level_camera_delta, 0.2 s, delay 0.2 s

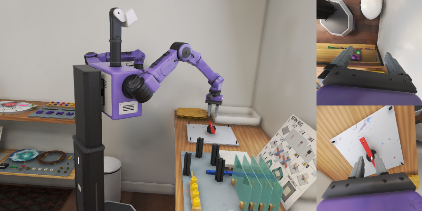R 355 512 1569, 1 100 1, -94 1 33, 32. L -128 433 1941, 0 100 0, 21 0 98, 94. Base. Camera 666, 1 29 96, 100 -5 0

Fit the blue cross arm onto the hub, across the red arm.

R478500377501542500500 L500500500 B500500500
